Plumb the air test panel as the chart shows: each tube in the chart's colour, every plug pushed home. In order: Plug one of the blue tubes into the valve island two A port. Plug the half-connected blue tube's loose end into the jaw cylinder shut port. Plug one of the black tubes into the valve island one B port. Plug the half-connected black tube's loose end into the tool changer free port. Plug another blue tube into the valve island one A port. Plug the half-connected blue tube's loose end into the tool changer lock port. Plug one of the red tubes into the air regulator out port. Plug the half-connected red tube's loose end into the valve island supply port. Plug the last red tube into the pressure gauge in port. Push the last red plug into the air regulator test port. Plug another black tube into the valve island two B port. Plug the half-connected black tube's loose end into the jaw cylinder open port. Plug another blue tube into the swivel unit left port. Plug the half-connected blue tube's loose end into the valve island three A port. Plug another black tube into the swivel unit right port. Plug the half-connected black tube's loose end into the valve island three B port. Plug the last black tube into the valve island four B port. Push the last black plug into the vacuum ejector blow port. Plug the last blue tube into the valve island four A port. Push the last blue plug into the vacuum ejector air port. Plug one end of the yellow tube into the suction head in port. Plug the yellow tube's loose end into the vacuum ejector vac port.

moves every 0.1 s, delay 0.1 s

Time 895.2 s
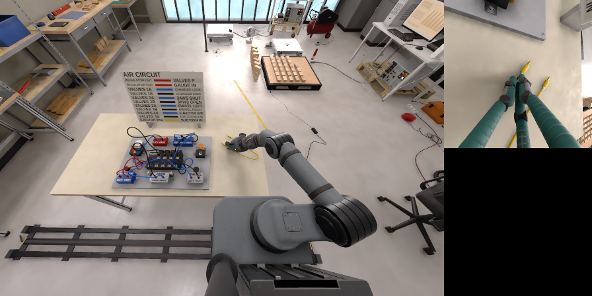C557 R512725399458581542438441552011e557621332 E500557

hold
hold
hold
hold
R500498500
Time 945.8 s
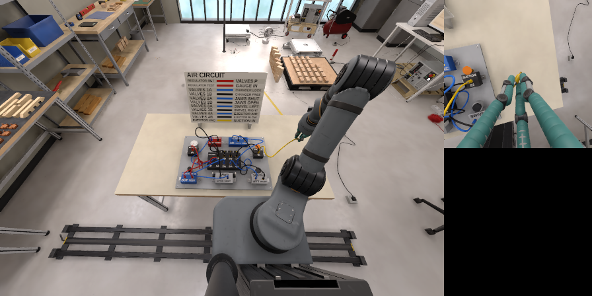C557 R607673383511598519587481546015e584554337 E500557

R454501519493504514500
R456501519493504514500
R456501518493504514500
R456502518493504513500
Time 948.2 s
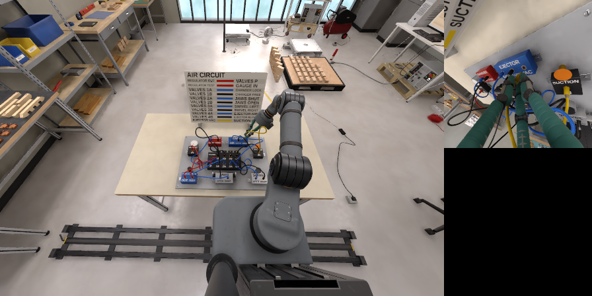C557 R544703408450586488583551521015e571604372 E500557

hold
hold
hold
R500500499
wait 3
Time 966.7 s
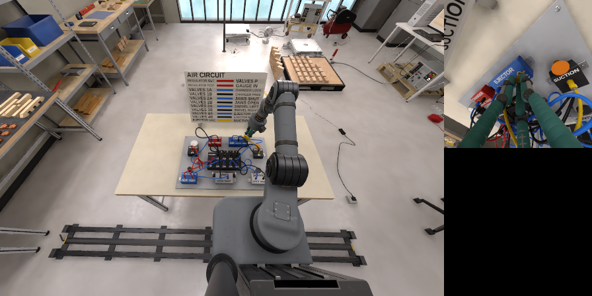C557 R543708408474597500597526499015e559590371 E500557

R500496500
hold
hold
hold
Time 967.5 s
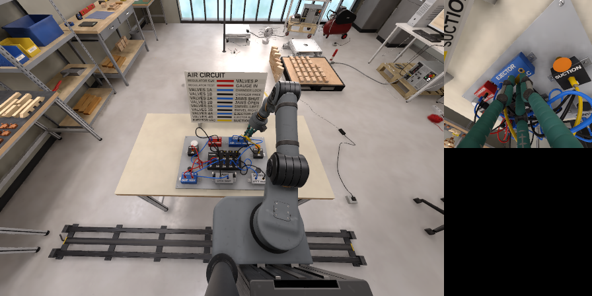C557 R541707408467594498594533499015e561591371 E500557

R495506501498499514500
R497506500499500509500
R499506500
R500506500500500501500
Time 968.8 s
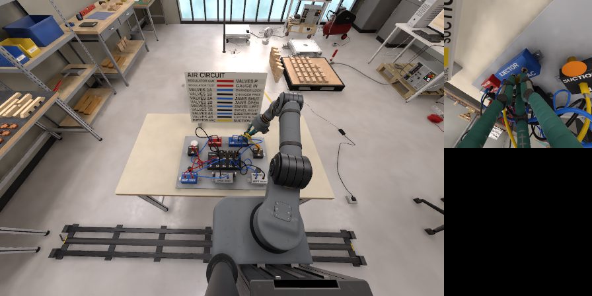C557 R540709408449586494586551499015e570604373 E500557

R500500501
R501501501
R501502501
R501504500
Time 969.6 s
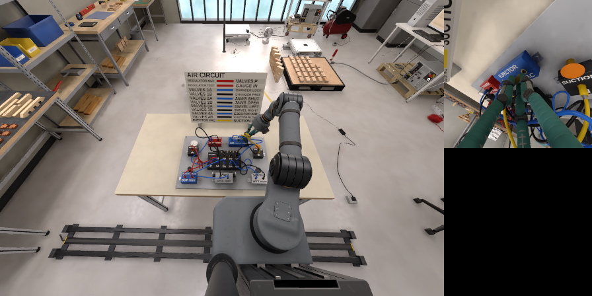C557 R540710408450587494587550499015e570604372 E500557

hold
R500504500
R500502500
R499499499
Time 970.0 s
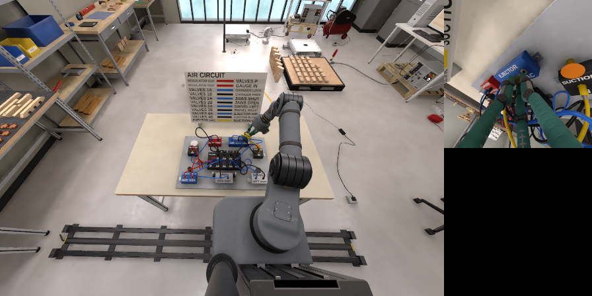C557 R540710408450587494587550499015e570604372 E500557

R498497498
R498498498
R499500497
R500504498
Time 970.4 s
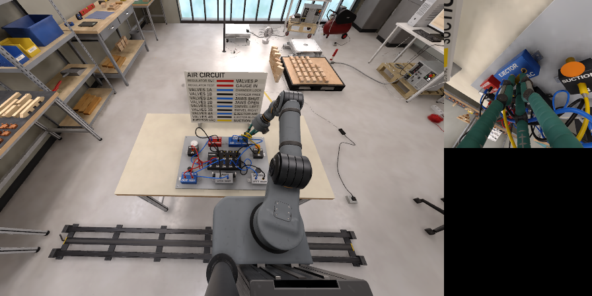C557 R540709408451587495587549499015e569602372 E500557

R501506499
R501507499
R501508498
hold
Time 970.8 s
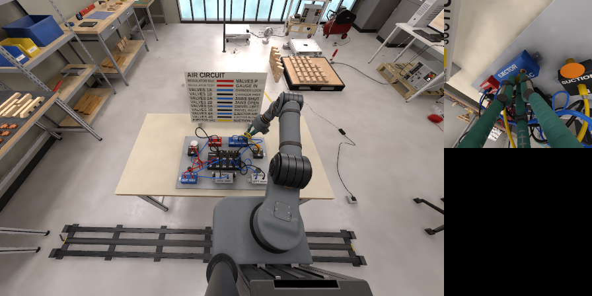C557 R540710408450587495587550499015e570603372 E500557

hold
R500504498
R500501499
R497498499
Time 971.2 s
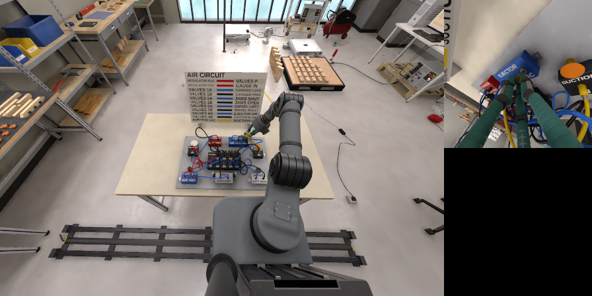C557 R540710408450587495587550499015e570603372 E500557

R495496500
R494498500
R496501501
R500504501
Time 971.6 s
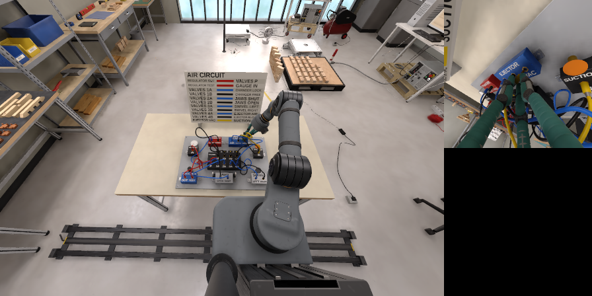C557 R539709408451587494587549499015e569602372 E500557

R501507501
R502508501
R502509501
hold
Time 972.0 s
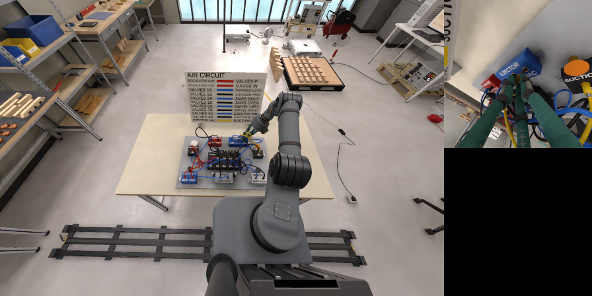C557 R539710408450586494586550499015e569604373 E500557

hold
R502507501
R502506500
R503503500
R503499500
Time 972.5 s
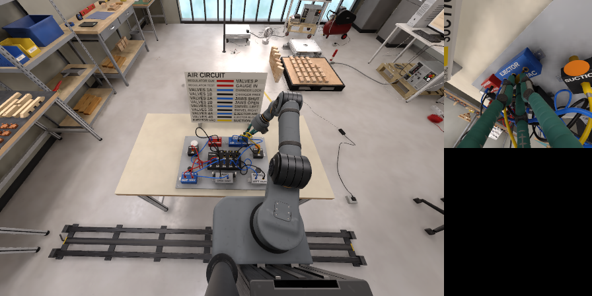C557 R539709408450586494586550499015e569603373 E500557

R503496501
R502493501
R501493500
R501495500
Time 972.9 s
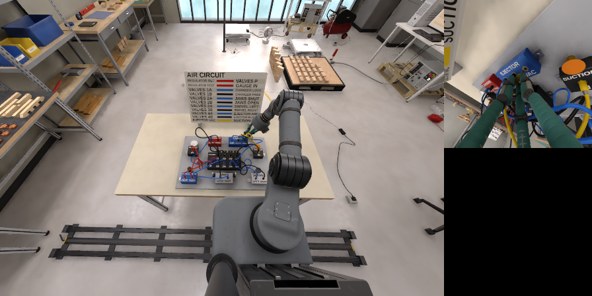C557 R539707408451587494587549499015e569601372 E500557

hold
hold
hold
R500495499
R499489500
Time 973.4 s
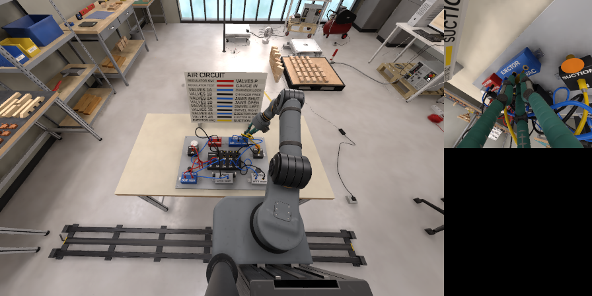C557 R540706408451587494587549499015e569599372 E500557

R500479500
R500470500
R500462499
R499457499
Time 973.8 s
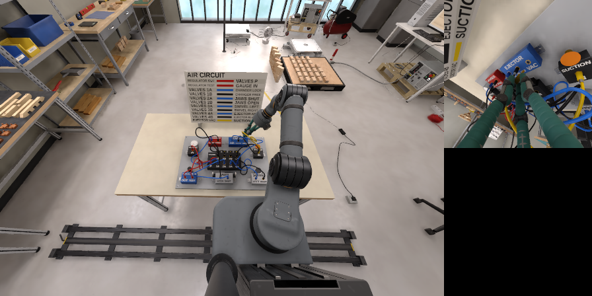C557 R540698408451587495587549499015e569592370 E500557

R499455500
R499455500
R500455500
R500455499
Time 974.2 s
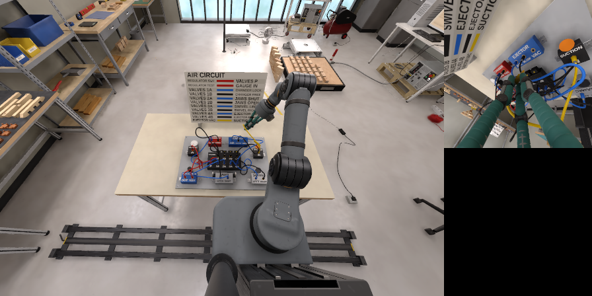C557 R540679408451587495587549499015e568579365 E500557

R500455500
R500456500
R501462501501497499500
R502469501502495498500
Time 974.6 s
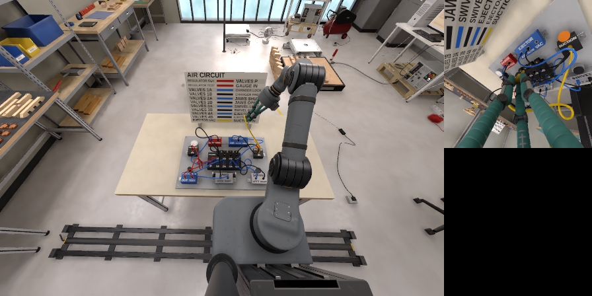C557 R540659408451587495587549499015e567569359 E500557

R504478502503492497500
R506487503505489495500
R508494503507487493500
R508498503508486493500
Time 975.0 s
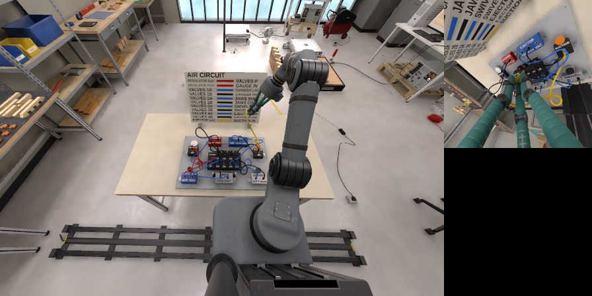C557 R542649408456590495589544512015e565565357 E500557

R509499503509486492500e498494493
R510499503509486492500
R510499502509486492500
R509499503508486492500
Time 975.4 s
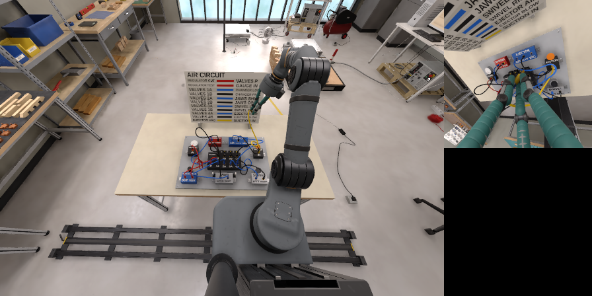C557 R546648410469595499588528539015e563561353 E500557

R508499503508485492500
R508499503509485492500
R509499502509486492500
R509498502508486492500
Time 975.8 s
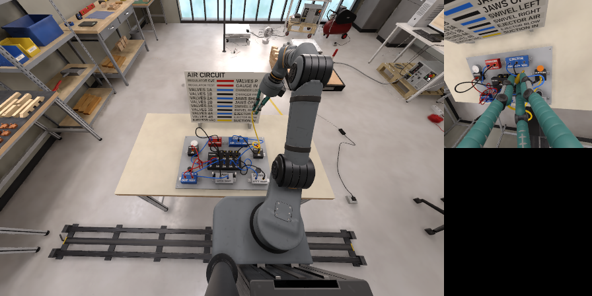C557 R550648411479598506580514558015e562558350 E500557

R509499502508485492500
R508500502508485492500
R508499502509486492500
R509499502509486492500
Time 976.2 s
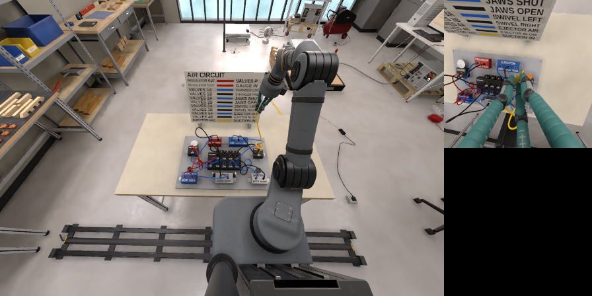C557 R553647412489598515566496575015e560554346 E500557

R509499502508485493500
R508499502508486493500
R508499502509486492500
R508499501509485492500
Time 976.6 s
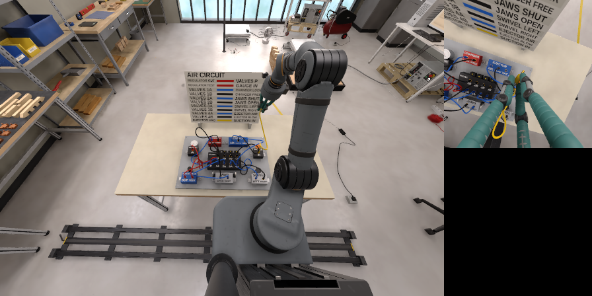C557 R557647413496596528544477587015e560550339 E500557

R508499501508485492500
R509500502508486493500
R508501502508486493500
R508502501508486493500
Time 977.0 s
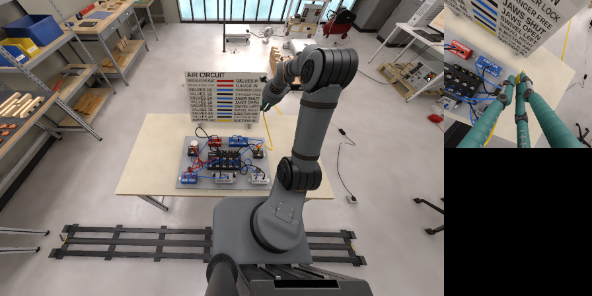C557 R561647414500592540520461590015e562548334 E500557

R507507501507489494500
R505515500505492496500
R503524500503495497500
R501530501
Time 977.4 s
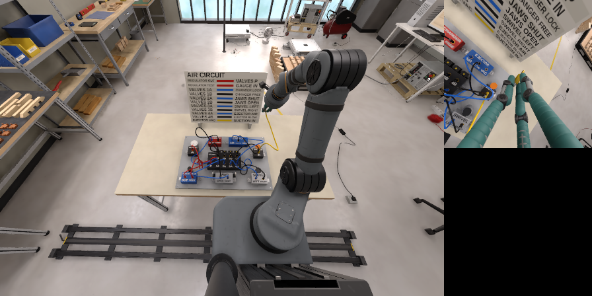C557 R564651414500588548503452588015e564549335 E500557

R500534500500499500500
R500535499
R501535499
R500536500
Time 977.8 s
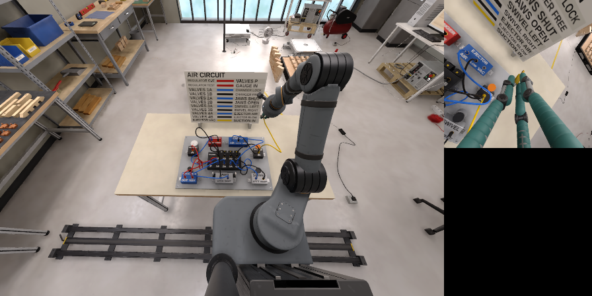C557 R564664414500587548501452587015e565554342 E500557

R499536500e495519527
R500535500
R500535500
R501536499
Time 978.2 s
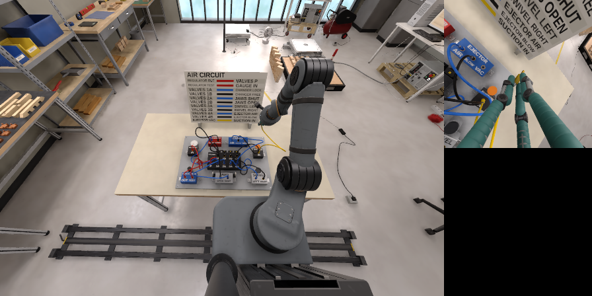C557 R564680414499588548501452587015e564562353 E500557

R501535499
R500535500
R499536500
R499536499
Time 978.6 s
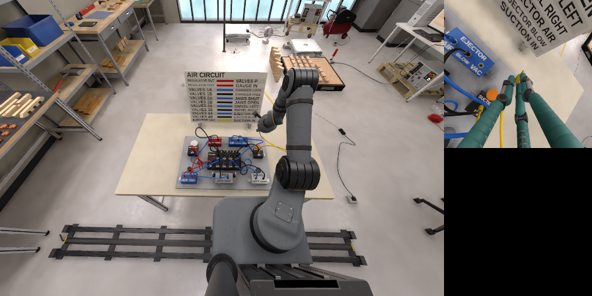C557 R564696414500588548501452588015e564575362 E500557

R500535500
R501534500
R500531499
R500527499
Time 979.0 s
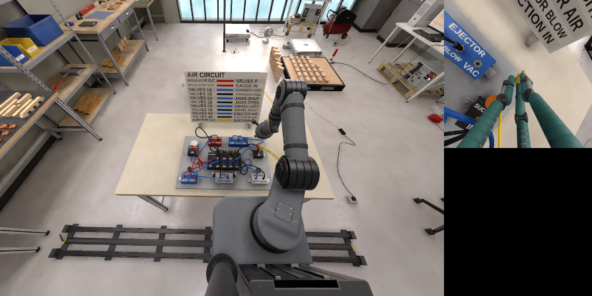C557 R564712414500588548501452588015e564589368 E500557

R500520499
R500514500
R500508500
R500504500
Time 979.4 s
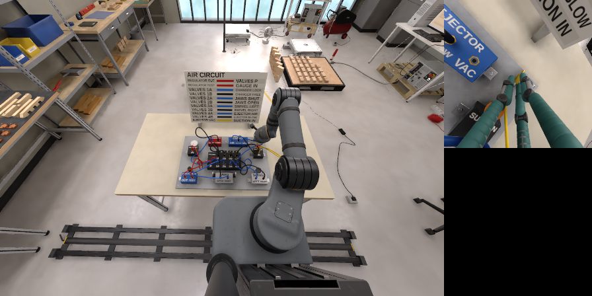C557 R564721414500587548501452587015e564598371 E500557

R500501500
hold
hold
hold
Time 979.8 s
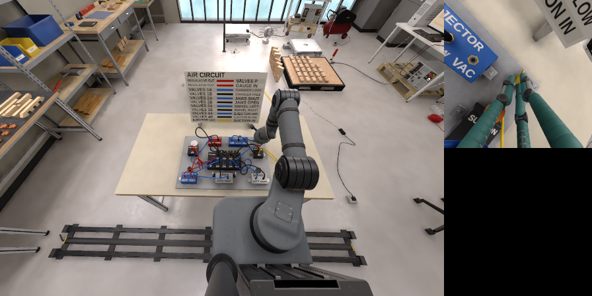C557 R564722414500587548501452587015e564599371 E500557

R500500500500500500510
R500500500500500500509
hold
hold
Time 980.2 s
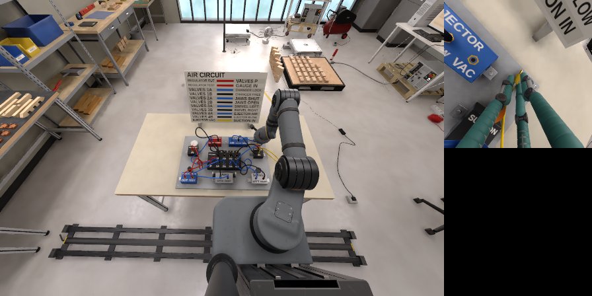C557 R564722414500587548501452587024e564599371 E500557

hold
R500497500
R500494500
R502489500
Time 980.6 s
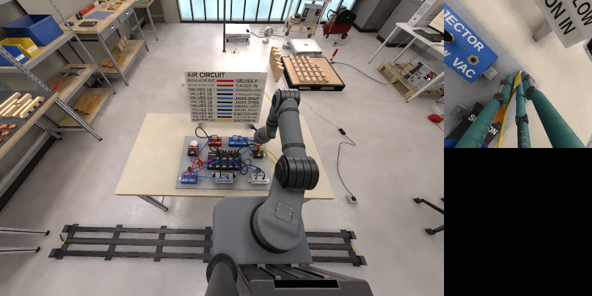C557 R564722414500587548501452587024e564598371 E500557

R505485500
R508480500
R511479499
R512480500
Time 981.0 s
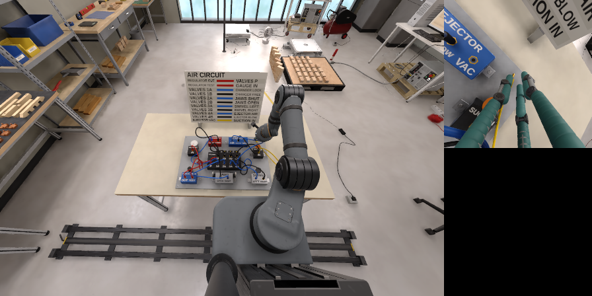C557 R566714414500587549501451587024e567590368 E500557

R511484500500500500500
R508489500
R505493500
hold
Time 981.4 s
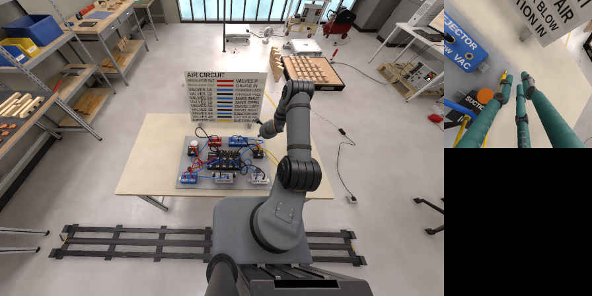C557 R570708414500587549501451587024e569586366 E500557

hold
hold
R500500500
hold
R500501500501499501500
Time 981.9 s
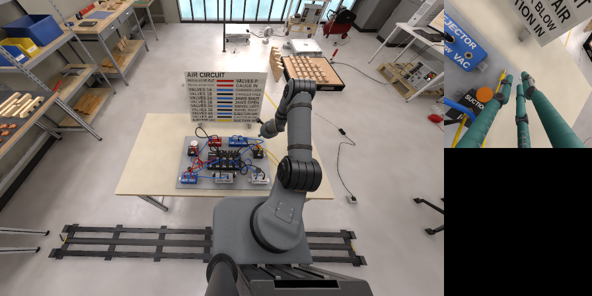C557 R571707414500587549501451587024e570585366 E500557

R500502499501498504500
R499503499502497508500
R500504498503495512500
R499505496504493515500
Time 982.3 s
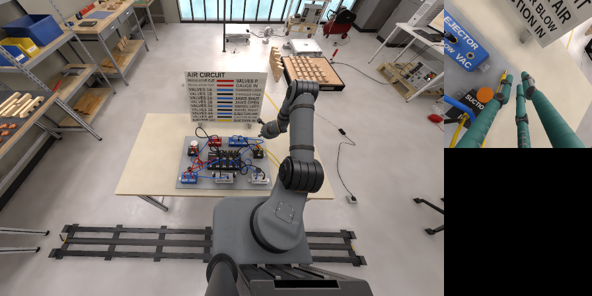C557 R571708414494586550502450587024e574586365 E500557

R499506496505493516500
R498506496504493516500
R498507496504493516500
R498508495504494514500
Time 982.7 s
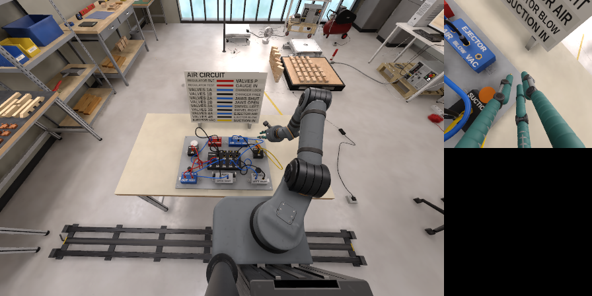C557 R570710413471579553505446584024e588594362 E500557

R498510495503495510500
R497512496501497506500
R497514496500499503500
R497511497
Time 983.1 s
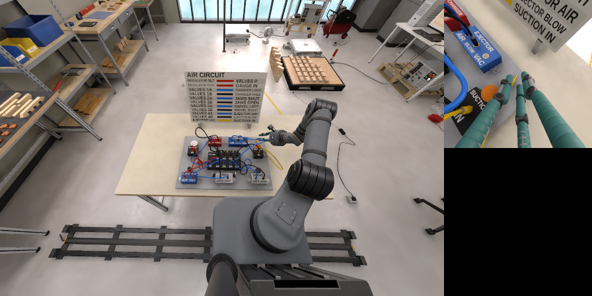C557 R568715411455572553507444582024e598606360 E500557

R499507499
hold
R500501500
hold
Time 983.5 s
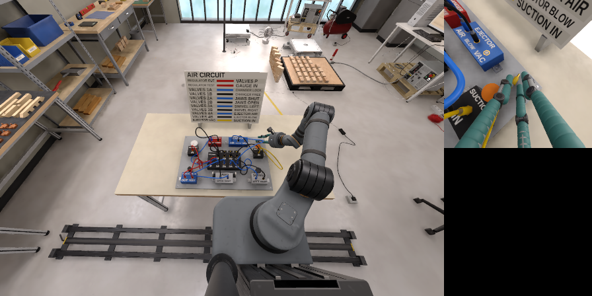C557 R568718410454571553508444582024e598608360 E500557

hold
R500502499501500500500
R499504499
R499506499
R499507499500499500500
